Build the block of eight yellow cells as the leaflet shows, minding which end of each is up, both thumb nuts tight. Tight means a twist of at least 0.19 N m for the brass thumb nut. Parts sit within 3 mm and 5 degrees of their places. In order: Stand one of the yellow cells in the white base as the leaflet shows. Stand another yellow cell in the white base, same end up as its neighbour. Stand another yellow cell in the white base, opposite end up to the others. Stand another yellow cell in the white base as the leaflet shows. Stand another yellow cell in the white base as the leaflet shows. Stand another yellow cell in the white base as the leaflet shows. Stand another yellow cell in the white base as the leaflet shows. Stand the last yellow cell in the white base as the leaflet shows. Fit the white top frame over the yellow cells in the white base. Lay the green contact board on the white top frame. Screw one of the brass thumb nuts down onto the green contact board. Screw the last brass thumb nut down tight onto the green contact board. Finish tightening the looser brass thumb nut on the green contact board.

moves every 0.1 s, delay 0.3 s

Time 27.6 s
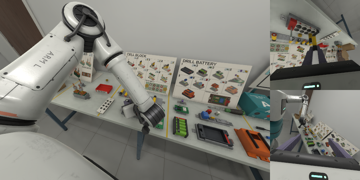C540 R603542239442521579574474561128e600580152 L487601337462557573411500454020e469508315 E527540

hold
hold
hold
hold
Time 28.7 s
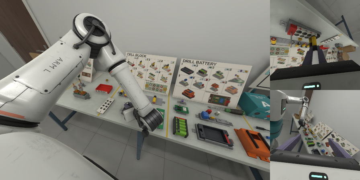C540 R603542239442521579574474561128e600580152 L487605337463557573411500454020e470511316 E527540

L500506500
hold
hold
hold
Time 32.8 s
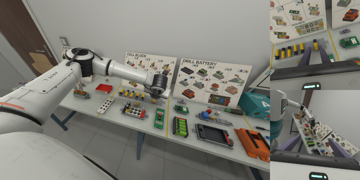C540 R603542239442521579574474561128e600580152 L534609358517582555594504466037e450533325 E527540

L500502500
hold
hold
hold
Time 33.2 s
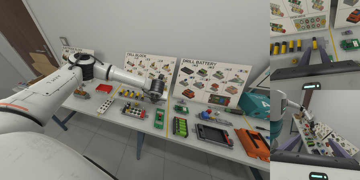C540 R603542239442521579574474561128e600580152 L534613358518582554595500470037e450536325 E527540

L500502501
L501505502
L501511504
L502514506
L502516507
L502516507
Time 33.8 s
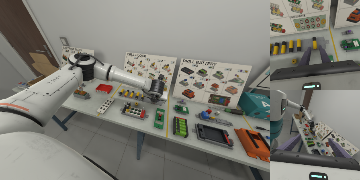C540 R603542239442521579574474561128e600580152 L534614358517582554595500469037e450536325 E527540

L501512505
L501507503
hold
hold
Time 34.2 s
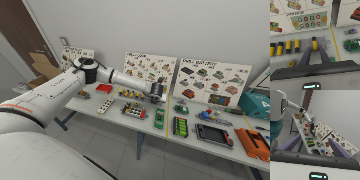C540 R603542239442521579574474561128e600580152 L535621361517582554595500469037e452541325 E527540

L500500500500500500463
hold
hold
hold
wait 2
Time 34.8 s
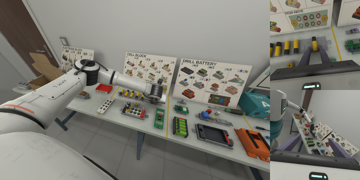C540 R603542239442521579574474561128e600580152 L535622362517582554595500469037e452541324 E527540

hold
hold
L500494500
L500485500501501500500
L500470500502502502500e498481501
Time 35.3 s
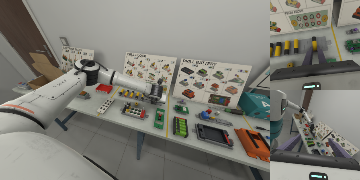C540 R603542239442521579574474561128e600580152 L535622362517582554595500469020e452541325 E527540

L499460500502504505500e500474500
L498458500504508510500e502473499
L495463499507512515500e508473497
L490473497508515521500e510476496
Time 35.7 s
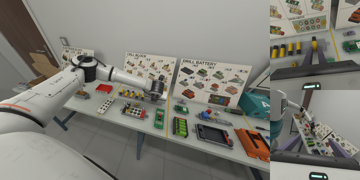C540 R603542239442521579574474561128e600580152 L535613362517581555594503467020e452538325 E527540

L484484493508517526500e510481496
L479489490507518528500e511481495
L476491488506518529500
L474491487503517530500
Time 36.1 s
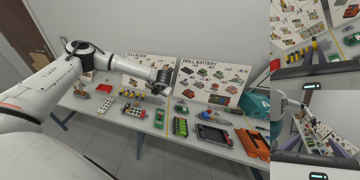C540 R603542239442521579574474561128e600580152 L531599361507579561582530451020e454526324 E527540

L474491487501516531500
L473491487499516532500
L474491486497516533500
L474491486494515533500
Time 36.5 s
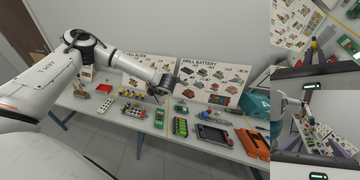C540 R603542239442521579574474561128e600580152 L519594355488573567539566435020e459516321 E527540

L474491486492514533500
L473491485490513533500
L474491485487513533500
L478492486484512533500
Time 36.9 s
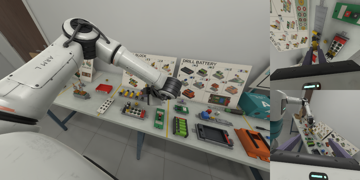C540 R603542239442521579574474561128e600580152 L508590349469568567488567427020e463511318 E527540

L482494489483511531500
L488496493483510528500
L493498496483508523500e517499493
L497501498487505517500e517495491
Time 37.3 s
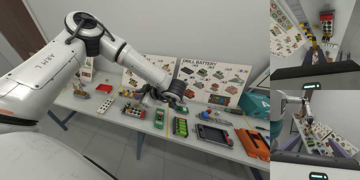C540 R603542239442521579574474561128e600580152 L498587343449562560448533422020e468509316 E527540

L499504499492503510500
L499513499496502505500
L499522500
L500529500
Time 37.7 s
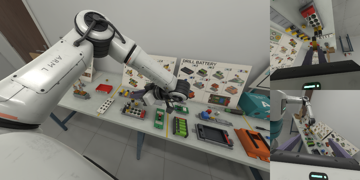C540 R603542239442521579574474561128e600580152 L496587342438557554437504423020e473509313 E527540

L501531500
L501524500
L500515500
L500507500
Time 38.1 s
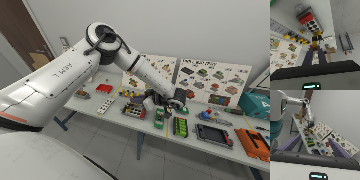C540 R603542239442521579574474561128e600580152 L496599341437557553436500423020e478517314 E527540

hold
hold
hold
hold
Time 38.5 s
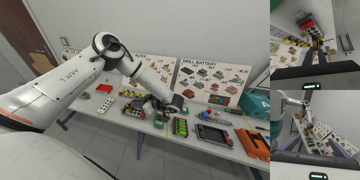C540 R603542239442521579574474561128e600580152 L496603341437557553436500423020e479519314 E527540

L500500500
L500501500
L500505500
L501508500
L501511500
L500512500
L500510500
L500506500
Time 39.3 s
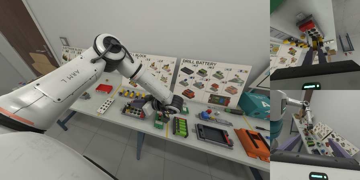C540 R603542239442521579574474561128e600580152 L496605341437557553436500423020e479521314 E527540

L500503500
hold
hold
L500500500499500500510
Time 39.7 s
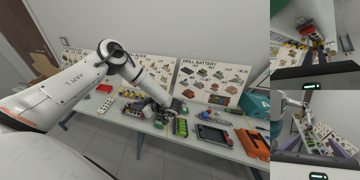C540 R603542239442521579574474561128e600580152 L496610342437557553436500423020e480524314 E527540

L500500500499500500505
hold
hold
hold
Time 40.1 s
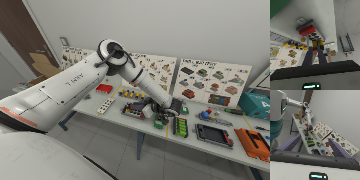C540 R603542239442521579574474561128e600580152 L496610342437557553436500423020e480524314 E527540

hold
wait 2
L501494499
L502486498
L505475496
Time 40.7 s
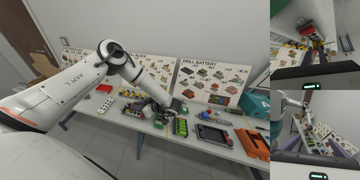C540 R603542239442521579574474561128e600580152 L496610341437557553436500423025e480524314 E527540

L506469495501500499500
L506472496504499496500
L505481499508497491500e495482497
L505491505512494485500e492485499
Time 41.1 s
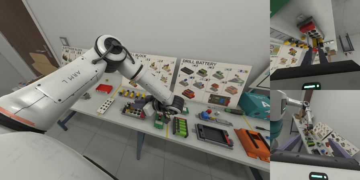C540 R603542239442521579574474561128e600580152 L497602340438558553435500424025e479517314 E527540

L505497511516492479503
L506499516518490473500
L508498519518489469505
L509498521516488468500
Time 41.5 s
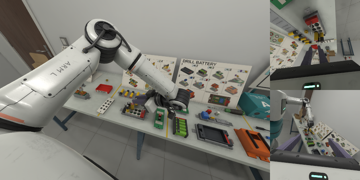C540 R603542239442521579574474561128e600580152 L500595341445560558442522421025e475511314 E527540

L509498521513487467507
L509499521511486466500
L508499520509485466500
L508498520506485467500
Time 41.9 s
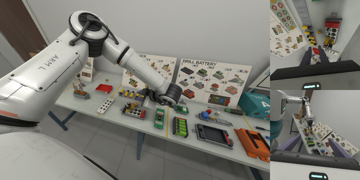C540 R603542239442521579574474561128e600580152 L503594348461565565471558424030e468509316 E527540

L509498519504484467503
L509498518501484468500
L508500517499483468500
L506504513497482469500
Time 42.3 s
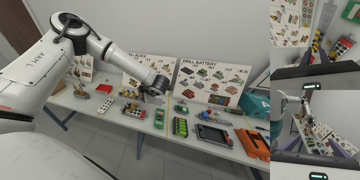C540 R603542239442521579574474561128e600580152 L506593357481571568521570432032e454509320 E527540

L505512508495482470500e474515503
L505522504494482472500
L503531500492482474500
L502534498492485479500
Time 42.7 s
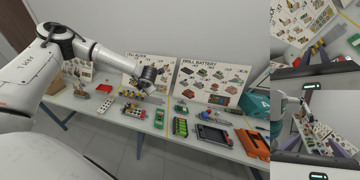C540 R603542239442521579574474561128e600580152 L510594364499577564568547444035e440515322 E527540

L502532498493488484500
L501524499496492490500
L500514500498496495500
L501506500
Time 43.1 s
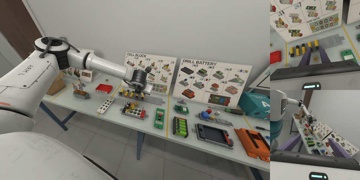C540 R603542239442521579574474561128e600580152 L512607365515581556593508464035e431527324 E527540

L500502500
L500500499500500500500
hold
L500500500
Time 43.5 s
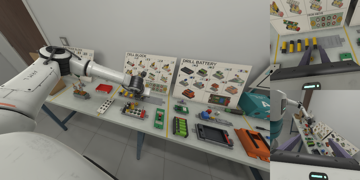C540 R603542239442521579574474561128e600580152 L512613365518582555595500469035e430530324 E527540

L500503501
L501506502
L502511504
L502515506e505504501
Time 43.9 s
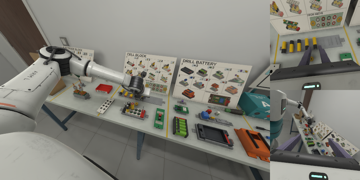C540 R603542239442521579574474561128e600580152 L512613365518582555595500469035e430530324 E527540

L502516508
L502515507
L502512505
L501508503
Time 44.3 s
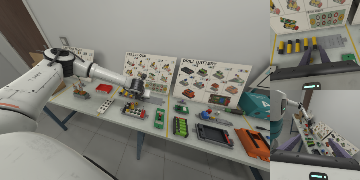C540 R603542239442521579574474561128e600580152 L512618367517582555595500469035e433532324 E527540

hold
hold
L500500500500500500465
hold
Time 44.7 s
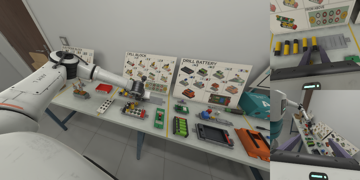C540 R603541239442521579574474561128e600580152 L513622369517582555595500469035e434534325 E527540

hold
hold
hold
hold
hold
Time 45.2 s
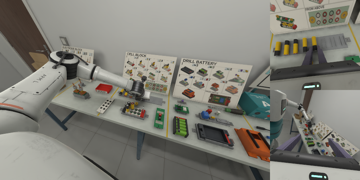C540 R603542239442521579574474561128e600580152 L513622369517582555595500469020e434534325 E527540

L500500500
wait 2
R497502504499500502500 L500494500
R494505510497500504491 L500486500
R489509519493499508500 L501472499500501500500
R484513528490499511480 L502461497501503500500e489478497
R480517536487500514500 L506456491503509499500e484475495
R477519541485500516478 L511456484504516498500
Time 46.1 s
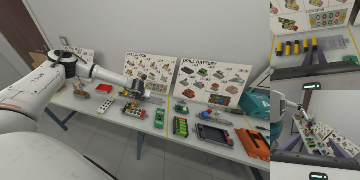C540 R601544244440521577575482563128e601579152 L513616369518582555595500469020e432531324 E527540

R475520544484500517500 L516464476506523497500
R475520544484500517489 L519474470507527495500
R477518540485500514500 L518485470507527494500
R480515535487500512500e524461513 L516491473505524495500
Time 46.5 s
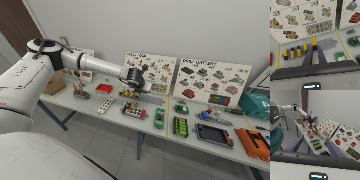C540 R592551259435523572576509565098e604575152 L517599364529579554588500452020e427524323 E527540

R483514531488500511490e523459516 L515495476504522495500
R487514527489501509500e517475519 L513496479503519495500
R489511524491502508500e510499522 L511496481502516495500
R489509523491501507500e505517525 L510495482502515496500
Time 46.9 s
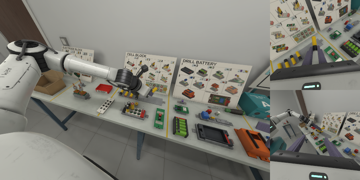C540 R582559275429524566569539561077e615561158 L524593351554571545564500423020e416524319 E527540

R488511524490501508490e502527531 L510496480503516496500
R482515533487500510500 L513496474502521494500
R477519541483500512489 L514495471501523493500
R475520545481500513500 L511494479501518494500e501490499
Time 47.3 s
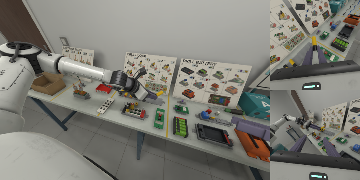C540 R576564287426525563563558552067e620562171 L530591341570564530539500408020e410525317 E527540

R475521545480501513490 L506496488501511497500e502494500
R475521544480501512500 L503498494501505499500e501496500
R476520542481501511493 L501500498
R479517538483502509500
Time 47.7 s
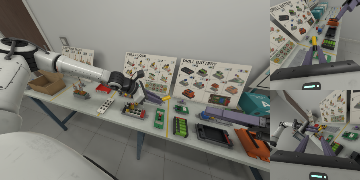C540 R567572303421526556551578536046e620570189 L534590332581558512515499401020e410522317 E527540

R483514531486502507497
R490510520490501505500 L500500499500500499500
R495506512494501503500
R498502506
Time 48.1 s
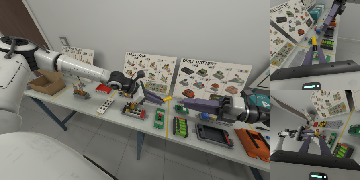C540 R557580321417528549538592512036e615574212 L534589331581558510512500401020e411521317 E527540

hold
hold
hold
hold
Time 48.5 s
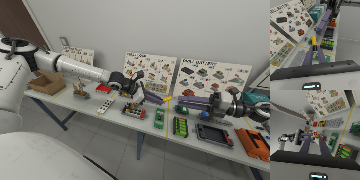C540 R555582326417528548534594504036e612575219 L534589331581557510512500401020e410522317 E527540

R498501502
R494502503
R488504506
R484505508
R483506510
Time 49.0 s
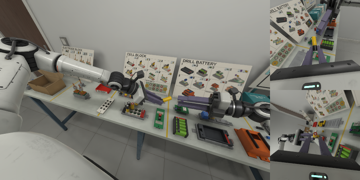C540 R554583326417528548534594504036e612575219 L534589331581557510512500401020e410522317 E527540

R484506510
R487504507
R492502504
R497501502
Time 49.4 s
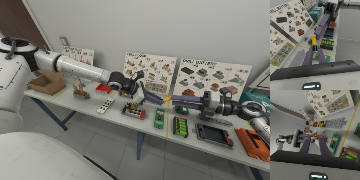C540 R546585330417528548534594504036e609576224 L534589331581557510512500401020e410522317 E527540

hold
hold
R500500499500500500464
hold
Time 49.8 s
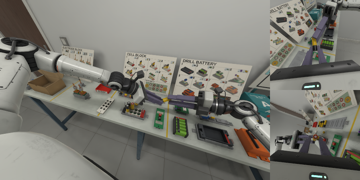C540 R544586331417528548534594504036e608577225 L534589331581557510512500401020e410522317 E527540

R500500500
hold
hold
hold
hold
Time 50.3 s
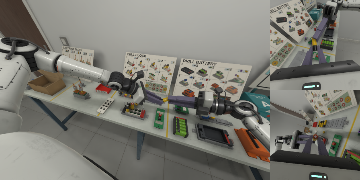C540 R544586331417528548534594504020e608577225 L534589331581557510512500401020e410522317 E527540

hold
L500500500500500500514
hold
hold
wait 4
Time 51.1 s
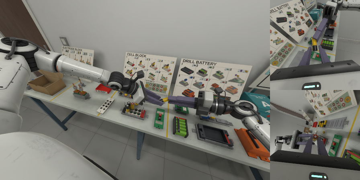C540 R544586331417528548534594504020e608577225 L534589331581557510512500401034e410522317 E527540

hold
L496497500
L490493499e489498494
L482489500500499501500e479506490
L476487503500497501500e472512486
L471492511499492502500
L468497521499486504500
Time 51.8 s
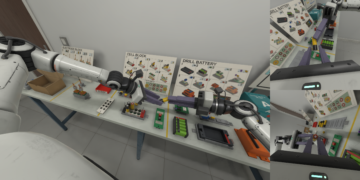C540 R544586331417528548534594504020e608577225 L532588331581557510512500401034e408522315 E527540

R499500500502500497500 L463501531498480506500
R497501501505501492500 L457504538497476507500
R488501502509502484500 L454505541497474508500e487501489
R478502503512501477500 L453505541496474507500e490499491
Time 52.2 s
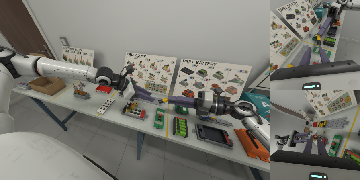C540 R544586331417528548534594504020e608577225 L520585336577560520525500403034e396526309 E527540

R466502504513500472500 L453505540495474507500e493499494
R456501504512498469500 L452507540495473507503e497500498
R450501504511496468500e486476540 L452514539494473506500e501499502
R450501505509495468500 L453522537494474505500e504500504
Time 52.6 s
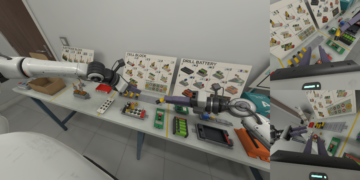C540 R537587333428543554559579516020e610571227 L498587355556570544562499422034e389527303 E527540

R451500504506494469500 L458531533494477504500e506501506
R452499503503492470500 L464539527495480503500
R455500503500491473500 L475540519497486502500
R461500502498491477500 L486535511498492501500e508511508
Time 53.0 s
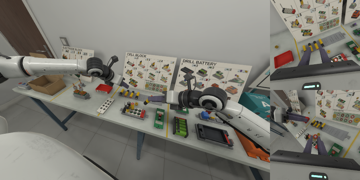C540 R515588334450564558587539531020e600559247 L478594372530578554588499452037e391528305 E527540

R471503500498493484500 L494525504499496501500e506510506
R482506500499495491500 L499514501
R492514500 L501506500
R498524499500499499500
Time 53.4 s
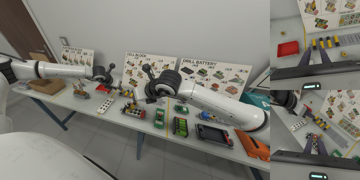C540 R499588335470579553591507541020e583548262 L468609379519582554595500468037e394530307 E527540

R500529500
R500529500
R500522500
R501513500
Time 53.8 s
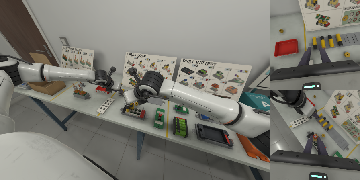C540 R494594335474582551589500545020e576548265 L468613379517582555595500470037e394532308 E527540

R500505500
R500502500
R500501500
hold
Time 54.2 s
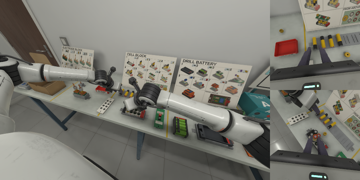C540 R494604335474582551589500545020e576553264 L468613379517582555595500469037e394532308 E527540

hold
hold
R500500499
R500501499
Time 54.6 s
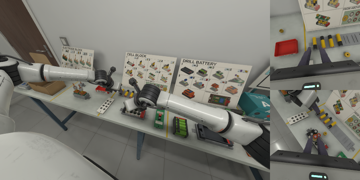C540 R494604335474582551589500545020e576553264 L468613379517582555595500469037e394532308 E527540

R500504499
R500508500
R501512500
R500513500
R500510500
